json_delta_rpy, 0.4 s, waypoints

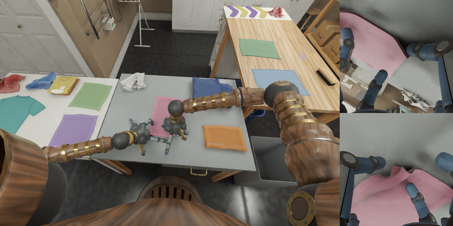R 476 9 835, 0 0 -100, 26 97 0, 60, tips 0 -40 178, 146 0 158, 0 40 179, -146 0 158. L 477 172 840, 58 -29 -76, -69 33 -64, 59, tips 0 40 178, 146 0 157, 0 -40 179, -146 0 158. Base. Head 5 58. Camera 104 8 1672, 52 4 -85, 9 -100 0

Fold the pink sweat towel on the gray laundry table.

{"right": {"position": {"x": -0.6, "y": -14.6, "z": 19.6}, "thumb": {"thumb_x": 0.0, "thumb_y": 0.2, "thumb_z": -0.1}, "index": {"index_x": 0.4, "index_y": 0.0, "index_z": -0.3}, "middle": {"middle_x": 0.1, "middle_y": -0.1, "middle_z": 0.0}, "ring": {"ring_x": -0.3, "ring_y": 0.0, "ring_z": 0.1}}, "left": {"position": {"x": -14.5, "y": 16.4, "z": 13.1}, "rotation": {"roll": 0.1, "pitch": 0.1, "yaw": 0.0}, "grip": 0.34, "thumb": {"thumb_x": 0.0, "thumb_y": 6.8, "thumb_z": 2.2}, "index": {"index_x": -0.5, "index_y": 0.0, "index_z": -0.4}, "middle": {"middle_x": 0.0, "middle_y": 0.1, "middle_z": 0.0}, "ring": {"ring_x": 0.0, "ring_y": 0.0, "ring_z": -0.5}}, "base": {"forward": 0.0, "left": 0.1, "turn_left": 0.0}, "head": {"pan": -0.1, "tilt": 0.0}}
